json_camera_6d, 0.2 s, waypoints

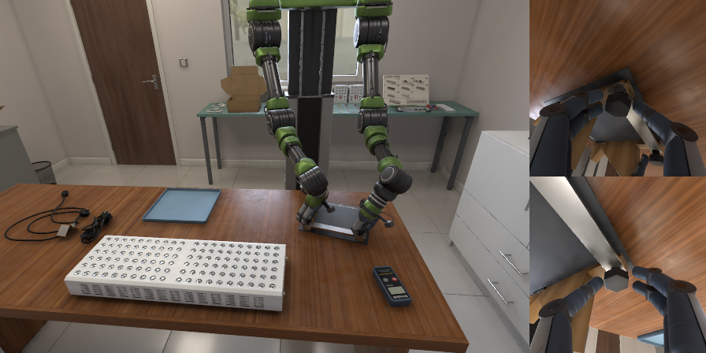R 167 159 1115, -19 76 63, -71 33 -62, 40, tips 0 -29 146, 12 28 146, -12 28 147. L 354 191 1047, -2 68 73, -82 41 -41, 40, tips 0 29 145, 12 -28 147, -12 -28 147. Base. Camera 704, -3 -89 -45
{"right": {"position": [0.167, 0.159, 1.115], "rotation": [0.675, 0.563, -0.476, -0.713, 0.335, -0.616], "gripper": 0.040, "thumb": [0.000, -0.029, 0.146], "index": [0.012, 0.028, 0.146], "middle": [-0.012, 0.028, 0.147]}, "left": {"position": [0.354, 0.191, 1.047], "rotation": [0.579, 0.605, -0.547, -0.815, 0.409, -0.410], "gripper": 0.040, "thumb": [0.000, 0.029, 0.145], "index": [0.012, -0.028, 0.147], "middle": [-0.012, -0.028, 0.147]}, "base": [0.000, 0.000, 0.000]}

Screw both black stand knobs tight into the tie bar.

{"right": {"position": [0.167, 0.159, 1.115], "rotation": [0.669, 0.567, -0.481, -0.719, 0.333, -0.610], "gripper": 0.030, "thumb": [0.000, -0.024, 0.146], "index": [0.012, 0.023, 0.146], "middle": [-0.012, 0.022, 0.147]}, "left": {"position": [0.354, 0.191, 1.047], "rotation": [0.572, 0.608, -0.550, -0.820, 0.406, -0.403], "gripper": 0.031, "thumb": [0.000, 0.025, 0.145], "index": [0.012, -0.023, 0.147], "middle": [-0.012, -0.023, 0.147]}, "base": [0.000, 0.000, 0.000]}
